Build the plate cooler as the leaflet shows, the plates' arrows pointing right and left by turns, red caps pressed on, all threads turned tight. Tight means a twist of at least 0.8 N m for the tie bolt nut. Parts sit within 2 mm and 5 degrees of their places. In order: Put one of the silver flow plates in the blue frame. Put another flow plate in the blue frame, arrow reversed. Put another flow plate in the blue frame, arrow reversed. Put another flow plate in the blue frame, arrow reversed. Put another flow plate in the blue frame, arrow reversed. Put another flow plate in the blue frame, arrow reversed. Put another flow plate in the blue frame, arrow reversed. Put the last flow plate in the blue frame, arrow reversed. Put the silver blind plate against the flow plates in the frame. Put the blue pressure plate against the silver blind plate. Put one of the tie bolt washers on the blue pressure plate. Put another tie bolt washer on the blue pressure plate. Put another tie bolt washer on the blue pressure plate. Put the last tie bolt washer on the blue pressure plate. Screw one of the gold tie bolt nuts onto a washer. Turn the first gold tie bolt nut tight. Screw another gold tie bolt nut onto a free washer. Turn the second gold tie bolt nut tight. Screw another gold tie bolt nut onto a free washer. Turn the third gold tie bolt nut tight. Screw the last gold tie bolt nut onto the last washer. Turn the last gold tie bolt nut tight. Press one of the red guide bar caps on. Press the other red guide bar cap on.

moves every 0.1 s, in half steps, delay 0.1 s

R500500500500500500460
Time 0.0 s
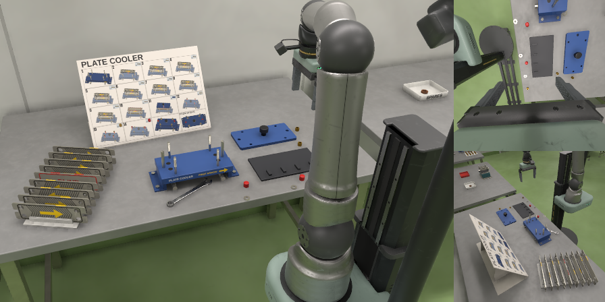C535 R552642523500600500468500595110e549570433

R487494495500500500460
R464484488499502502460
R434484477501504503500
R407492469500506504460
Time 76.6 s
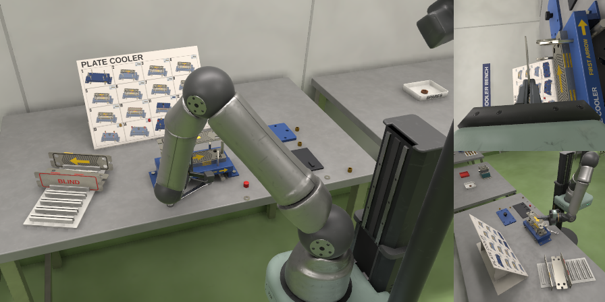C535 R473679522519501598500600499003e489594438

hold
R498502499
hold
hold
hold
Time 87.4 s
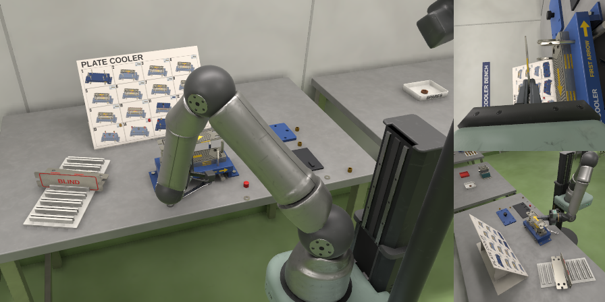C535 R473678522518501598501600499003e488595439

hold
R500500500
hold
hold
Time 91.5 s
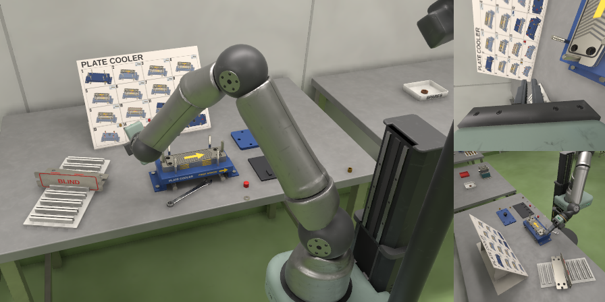C535 R428676519465548580545584470009e504583439

R393498493499432476500
R402500488504430474500
R411502487507430471500
R418504486510428468500
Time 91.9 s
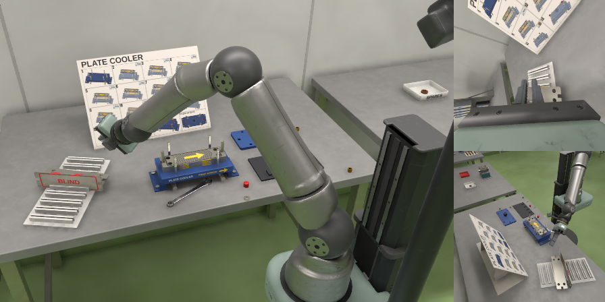C535 R405675517440557556569572501009e502587444

R425506482513428466500
R437510485515428465500
R444514483518428464500
R456516487519430462500e459550529
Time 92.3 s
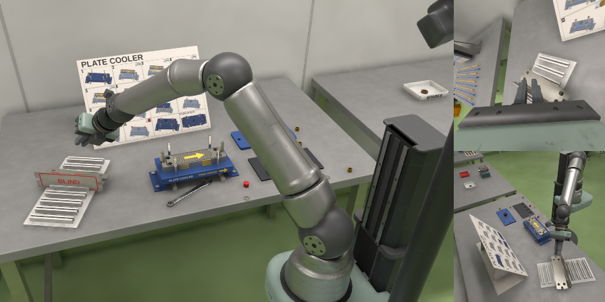C535 R390676514434570527572550548009e498593454

R464518488520432460500e451558522
R474522490520434458500
R482526495519436456500
R488530498516442457500
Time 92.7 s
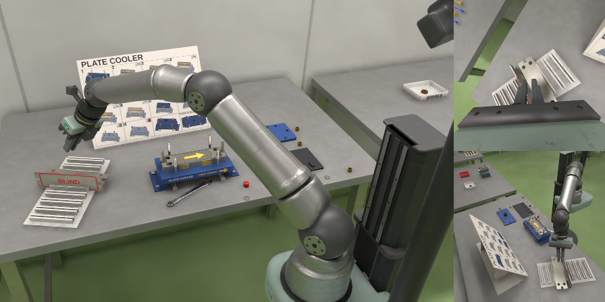C535 R383680512450586508548520586009e488606459

R496536500516448459500
R500540500512460468500
R500540500508476479500
R502524501504490491500
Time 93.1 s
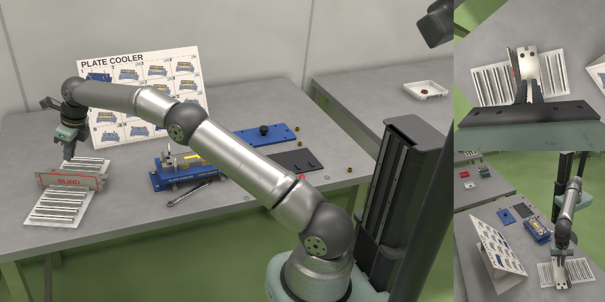C535 R382689512473596504518501598009e476627463

hold
hold
hold
hold
hold
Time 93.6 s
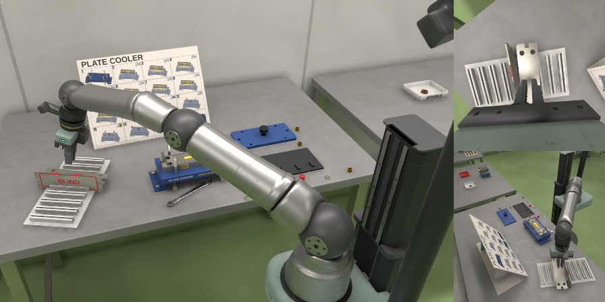C535 R382691512475597504515500599009e474631463

R497522501
R497546501
R500556500
R501550498
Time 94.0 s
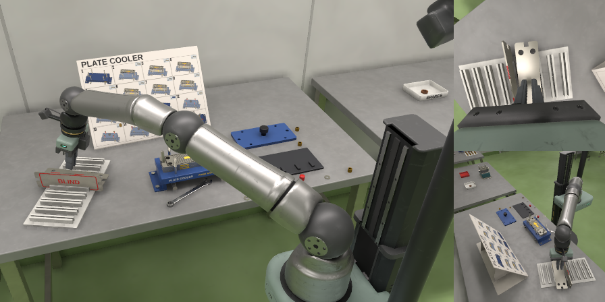C535 R382697512475597504515500599009e474633463

R500540500
R500528500
hold
R500504500
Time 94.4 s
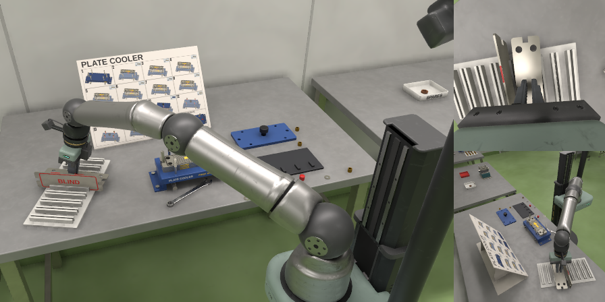C535 R382704512475597504515500599009e473635464

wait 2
R507504503498498499500
R517504506500496500500
R520504510500496500500
R520504510500496500500
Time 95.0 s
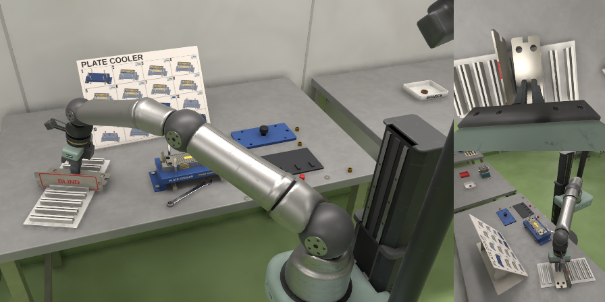C535 R384704512475597503513500599009e474633464

R520504510501496498500
R522504509501496498500
R521504508498496499500
R521504508498496499500
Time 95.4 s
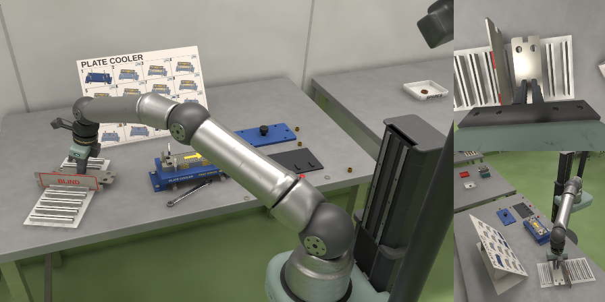C535 R388704514475597503510500599009e477628465

R520504510500496500500
R520504510500496500500
hold
R506502502499498497500
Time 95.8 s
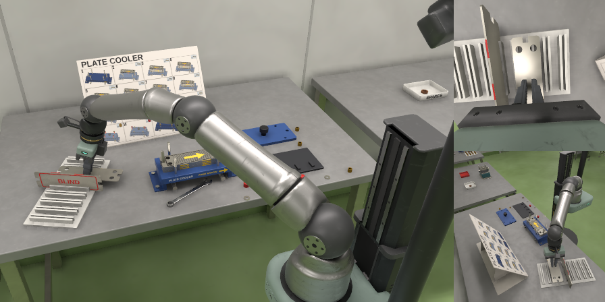C535 R392704516475597502508500600009e480625467

R511488498499500491500
R522472498500500483500
R527468496499500476500
R530480494497500473500
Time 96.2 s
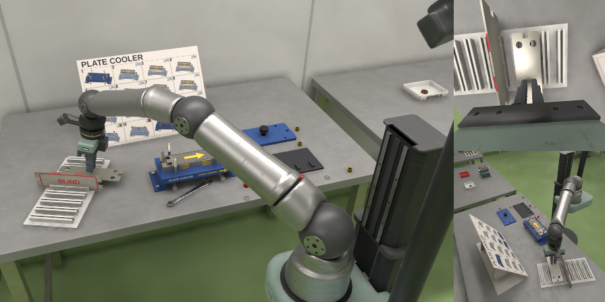C535 R395700516484599501507500600009e479625466

R520492497498500482500
hold
hold
hold
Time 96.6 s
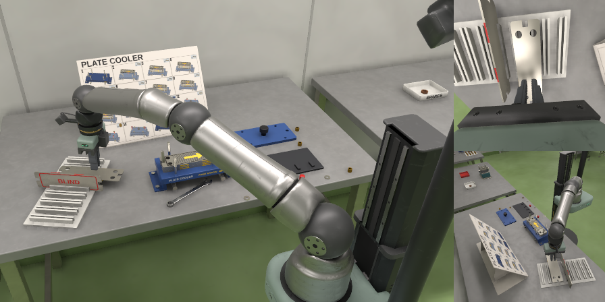C535 R399699515494600500507500600009e477628466

hold
R500500500500500500540
R500500500500500500540
R500500500500500500540
R500500500500500500521
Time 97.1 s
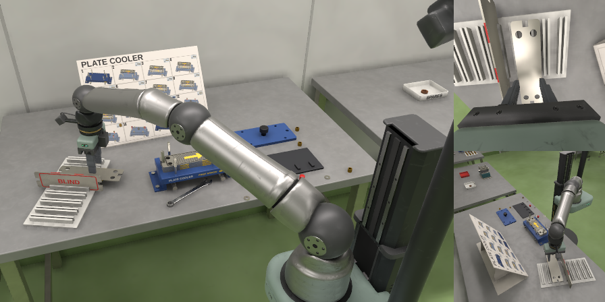C535 R399699515494600500507500600049e477628466

hold
hold
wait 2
R504510500
R515530501
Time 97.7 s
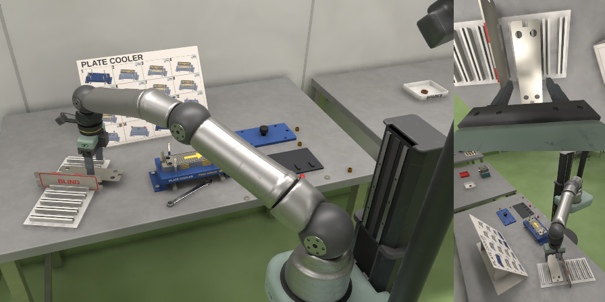C535 R399699515494600500507500600070e477628466

R516538502
R510532502
R502520501
R500510500
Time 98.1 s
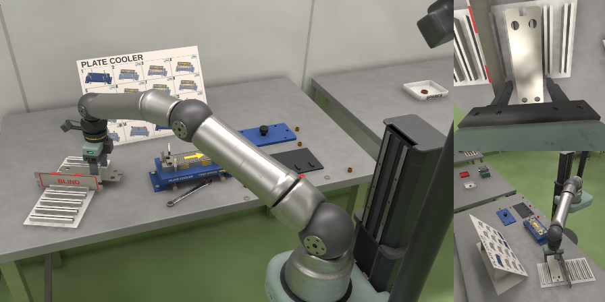C535 R401705515494600500507500600070e478627466

hold
hold
hold
R500500500500502500460
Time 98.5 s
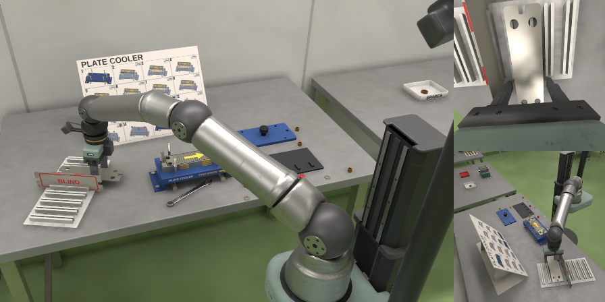C535 R401707515494600500507500600070e478627466

R500500500500502500460
R500500500500500500460
R500500500500500500490
R500500500500500500490
R500500500500500500490
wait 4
R500486500
R500468500
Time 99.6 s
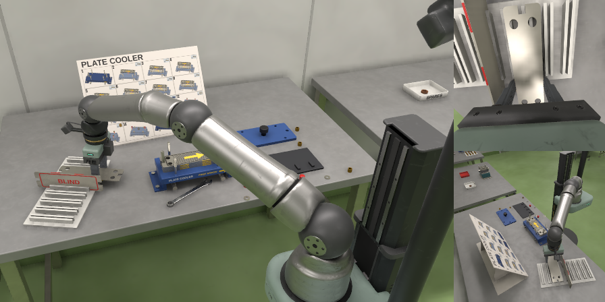C535 R401707515494600500508500600057e478627466

R500446500
R504432501
R521422502500496500500
R544424504500492500500
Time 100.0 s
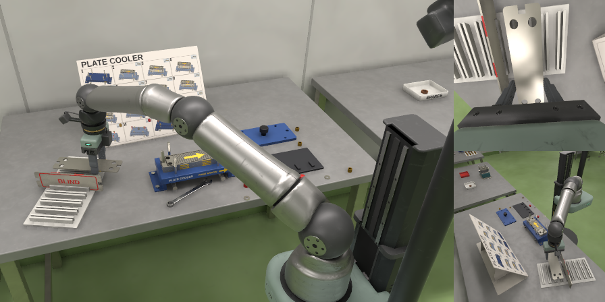C535 R402696515494600500508500600057e479624465

R574434507500490500500
R602450509500486500500
R614460510500484500500
R617468508498482499500
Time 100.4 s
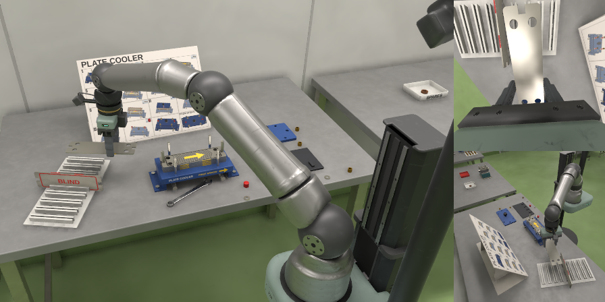C535 R417682517494600500500500600057e491605463

R619474509498482499500
R619478509500484500500
R619482509501484498500
R619488509501482498500
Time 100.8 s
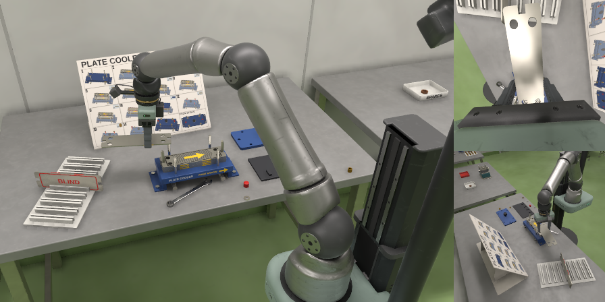C535 R444676519493600499487500599057e509589459

R620494512498482499500
R618500511498484499500
R603512510500486500500
R583524506500488500500
